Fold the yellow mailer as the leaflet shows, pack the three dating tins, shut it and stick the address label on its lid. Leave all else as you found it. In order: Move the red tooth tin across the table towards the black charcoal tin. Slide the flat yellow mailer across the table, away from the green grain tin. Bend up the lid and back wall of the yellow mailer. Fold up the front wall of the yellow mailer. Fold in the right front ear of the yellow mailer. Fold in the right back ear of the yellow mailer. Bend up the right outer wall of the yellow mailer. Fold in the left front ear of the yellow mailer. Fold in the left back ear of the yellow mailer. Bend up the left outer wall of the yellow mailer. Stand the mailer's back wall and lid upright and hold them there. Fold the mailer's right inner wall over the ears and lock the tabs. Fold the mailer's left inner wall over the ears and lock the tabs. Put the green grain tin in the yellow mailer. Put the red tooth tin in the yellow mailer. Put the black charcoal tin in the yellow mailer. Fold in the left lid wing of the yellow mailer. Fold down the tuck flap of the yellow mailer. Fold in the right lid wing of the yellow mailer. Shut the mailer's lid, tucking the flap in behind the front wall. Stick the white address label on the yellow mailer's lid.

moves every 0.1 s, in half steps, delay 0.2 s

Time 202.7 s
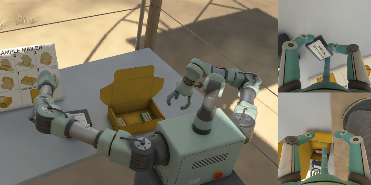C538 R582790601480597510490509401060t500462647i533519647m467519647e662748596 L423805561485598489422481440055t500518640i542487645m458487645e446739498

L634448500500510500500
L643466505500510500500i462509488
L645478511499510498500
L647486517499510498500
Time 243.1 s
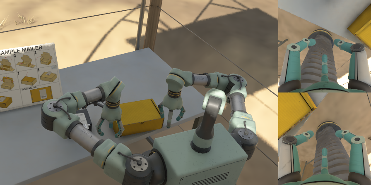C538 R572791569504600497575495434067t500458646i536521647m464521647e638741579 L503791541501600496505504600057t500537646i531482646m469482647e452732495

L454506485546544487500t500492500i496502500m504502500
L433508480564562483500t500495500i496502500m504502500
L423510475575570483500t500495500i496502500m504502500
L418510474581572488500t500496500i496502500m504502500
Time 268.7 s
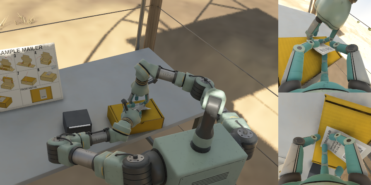C538 R534802609498599517511517402028t500478647i519511646m481511647e602747576 L534792586534518592555416496032t500524646i521488647m480488646e457774492

hold
R503516501i500502501
Rm499502501
L502498495m501502500
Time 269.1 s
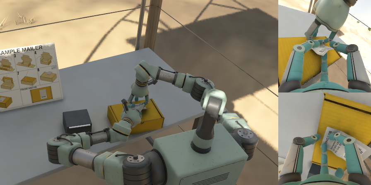C538 R534802608497598517511517402026t500478647i519509646m482509646e603748576 L534792586534518592555416496033t500524646i521488647m479487647e457774492

Ri500503502m498503502 L502498489
L503498484
Ri500503502 L501498480m501503499
Ri500503502m498503502 L502498476m500501500
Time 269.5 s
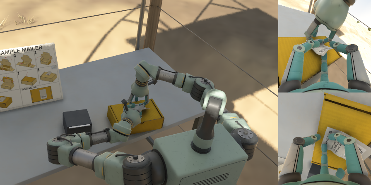C538 R534802608497599517511517402027t500478647i519510646m481510646e602748576 L534792585534518592555416496033t500524646i521488647m478487647e457774492

Ri500504502 L500498472
L503498467m500499500
L502498465
Rm498503502 L503498473
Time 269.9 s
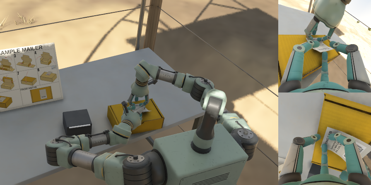C538 R534802608497599517511517402027t500478647i519510646m481510646e602748576 L534792582534518592555416496032t500524646i521488647m479489647e456774490

hold
Rm498504503
Ri501504503
Ri501505503
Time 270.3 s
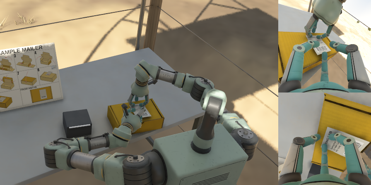C538 R534802608497598517511517402027t500478647i519510646m481510646e602748576 L534792578534518592555416496032t500524646i521488647m479488647e455775488

hold
Rm497504502
Ri501505502
L501500502
Rm497504502
Rm496504502
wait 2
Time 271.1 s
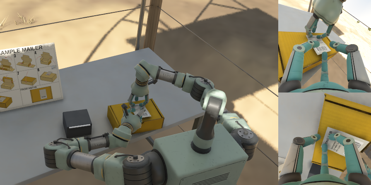C538 R534802609497598517511517402027t500478647i519511647m482511647e602748576 L534792578534518592555416496032t500524646i521488647m479488647e455775487

R503506497i502505501 L494488479
R501492497 L484476457
R501480497 L467462438
R504468492 L451454431
R514466469i501500500m497502501 L434446430
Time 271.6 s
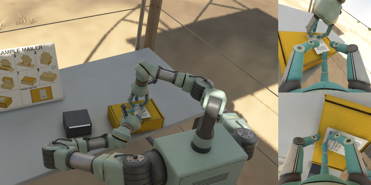C538 R534802609498599517511517402028t500478647i519513647m481512647e602747576 L533791575534518592555416496032t500524646i521488647m479488647e454775486

R524476449i500497499m501498499 L422444433
R529500440i499496499m503497498 L412444439
R525522446 L411448447
R517536464 L432462465
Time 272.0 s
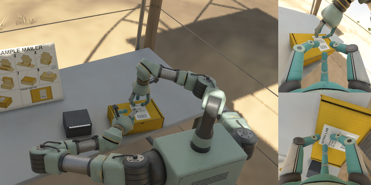C538 R535798604498598517511518402031t500478647i520513647m479513648e605745577 L523783565534518592555416496032t500524646i521488647m479488647e446768474

R510540479 L461476480
R505528492
hold
L502498499
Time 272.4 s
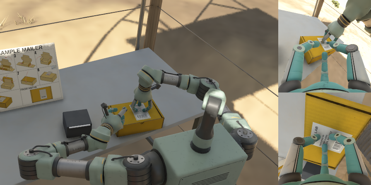C538 R538802599498598517511518402028t500478647i519511646m481511646e609748578 L512778559534518592555416496032t500524646i521488647m479488647e440759460

hold
R505500502
R505486502i500503502
R505474502i501503502m500503502
R505464496i501503501
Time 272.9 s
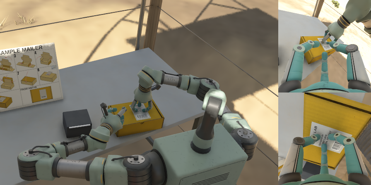C538 R538802598497598517511517402026t500478647i519509646m481509646e609749578 L512777559534518592555416496032t500524646i521488647m479488647e439759459

R514466474i501500500m500500501
R523478451i500499499m500499499
R524502444
R523522451
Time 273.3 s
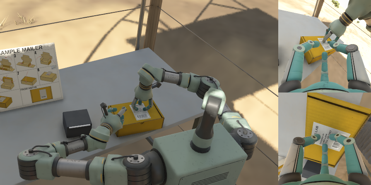C538 R538799598498598517511517402029t500478647i519512647m481512648e609746578 L512778559534518592555416496032t500524646i521488647m479488647e439759459

R514536469e510538498
R509536484
R504528492
R503514497
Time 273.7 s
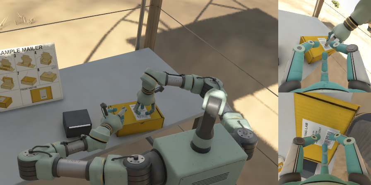C538 R541801591498598517511518402028t500478647i519511646m481511646e613748579 L512778559534518592555416496032t500524646i521488647m479488647e439759459

hold
R502508499i500502501
R503498501m500502502
R503484501i500503502
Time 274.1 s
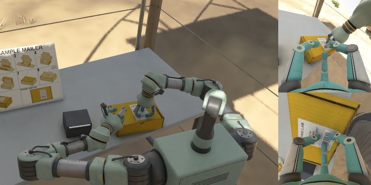C538 R542803590497598517511518402027t500478647i519509646m481509645e613750578 L512777559534518592555416496032t500524646i521488647m479488647e439759459

R504472499m499503502
R506456500t500495500i504504501m495505501
R523430511t500491500i507504500m493504500
R544410522i506503499m494503499
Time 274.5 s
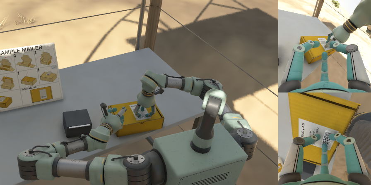C538 R542802590498599517511517402028t500478647i519512647m481511647e613749578 L512778559534518592555416496032t500524646i521488647m479488647e439759459

R576402534t500496500
R602406541
R623422546i501500500m499500500
R628438547
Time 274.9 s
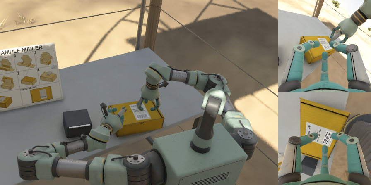C538 R546790593498598517511518402043t500470647i525515647m475515647e618741579 L512778559534518592555416496032t500524646i521488647m479488647e439759459

R600460534
R560476519
R525490506
hold
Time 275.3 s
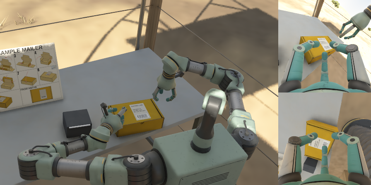C538 R564780600497598517511517402044t500470647i526515647m474515647e634734579 L512778559534518592555416496032t500524646i521488647m479488647e439759459

hold
hold
hold
hold
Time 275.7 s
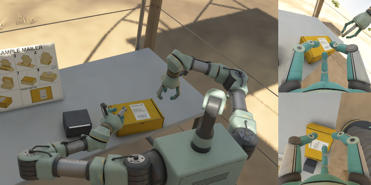C538 R567779601498599517511517402044t500470647i526515647m474515647e637734579 L512778559534518592555416496032t500524646i521488647m479488647e439759459

L503496497
R502498499
hold
hold
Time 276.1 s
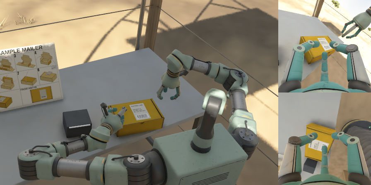C538 R567779601498599517511517402044t500470647i526515647m474515647e637733579 L512778559534518592555416496032t500524646i521488647m479488647e439759459

hold
hold
hold
hold
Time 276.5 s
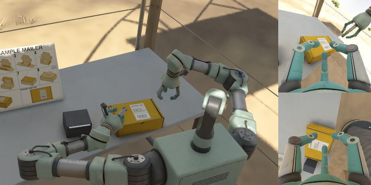C538 R567779601498599517511517402044t500470647i526515647m474515647e637733579 L512778559534518592555416496032t500524646i521488647m479488647e439759459

done
